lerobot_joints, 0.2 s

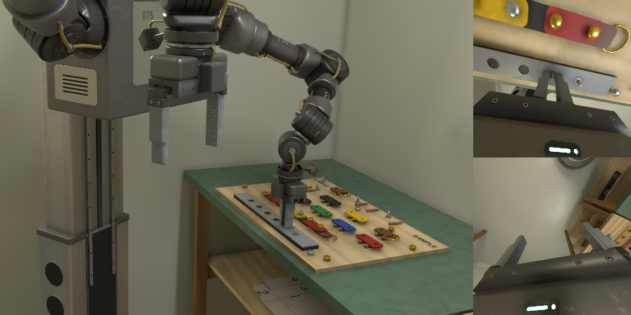R joints -37 137 35 107 -67 30 142, 486 -407 425, 0 0 -100, 0 100 0, 110. L joints 59 54 -107 123 -61 -38 27, 290 327 37, 0 0 -100, 82 -57 0, 15. Torso joints 925. Base. Camera 941 -1050 627, -49 83 -27, 85 52 5
{"right_j1.pos": -37.4, "right_j2.pos": 136.9, "right_j3.pos": 35.3, "right_j4.pos": 106.7, "right_j5.pos": -66.7, "right_j6.pos": 30.2, "right_j7.pos": 142.0, "right_grip.pos": 100, "left_j1.pos": 58.8, "left_j2.pos": 54.2, "left_j3.pos": -107.4, "left_j4.pos": 123.1, "left_j5.pos": -60.9, "left_j6.pos": -37.6, "left_j7.pos": 27.0, "left_grip.pos": 14, "t1.pos": 924.6, "forward.pos": 0.0, "left.pos": 0.0, "turn_left.pos": 0.0}

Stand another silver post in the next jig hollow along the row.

{"right_j1.pos": -37.4, "right_j2.pos": 136.9, "right_j3.pos": 35.3, "right_j4.pos": 106.7, "right_j5.pos": -66.7, "right_j6.pos": 30.2, "right_j7.pos": 141.9, "right_grip.pos": 100, "left_j1.pos": 61.0, "left_j2.pos": 54.7, "left_j3.pos": -107.2, "left_j4.pos": 125.9, "left_j5.pos": -63.9, "left_j6.pos": -36.8, "left_j7.pos": 30.4, "left_grip.pos": 19, "t1.pos": 924.8, "forward.pos": 0.0, "left.pos": 0.0, "turn_left.pos": 0.0}
